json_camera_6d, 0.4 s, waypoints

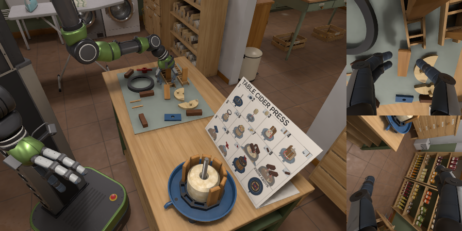R -251 157 538, 71 67 22, 60 -41 -68, 126, tips 0 -75 146, 12 74 147, -12 74 147. L -38 -195 1263, 0 74 67, 100 -4 4, 51, tips 0 34 146, 12 -33 147, -12 -34 147. Base. Camera 773, 1 -74 -67
{"right": {"position": [-0.251, 0.157, 0.538], "rotation": [0.364, -0.621, 0.694, 0.600, -0.413, -0.685], "gripper": 0.126, "thumb": [0.000, -0.075, 0.146], "index": [0.012, 0.074, 0.147], "middle": [-0.012, 0.074, 0.147]}, "left": {"position": [-0.038, -0.195, 1.263], "rotation": [-0.056, -0.669, 0.741, 0.998, -0.036, 0.042], "gripper": 0.051, "thumb": [0.000, 0.034, 0.146], "index": [0.012, -0.033, 0.147], "middle": [-0.012, -0.034, 0.147]}, "base": [0.000, 0.000, 0.000]}

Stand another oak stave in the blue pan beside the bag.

{"right": {"position": [-0.251, 0.157, 0.538], "rotation": [0.364, -0.621, 0.694, 0.600, -0.413, -0.685], "gripper": 0.126, "thumb": [0.000, -0.075, 0.146], "index": [0.012, 0.074, 0.147], "middle": [-0.012, 0.074, 0.147]}, "left": {"position": [-0.037, -0.171, 1.283], "rotation": [-0.052, -0.672, 0.739, 0.999, -0.034, 0.039], "gripper": 0.051, "thumb": [0.000, 0.035, 0.145], "index": [0.012, -0.033, 0.146], "middle": [-0.012, -0.034, 0.147]}, "base": [0.000, 0.000, 0.000]}
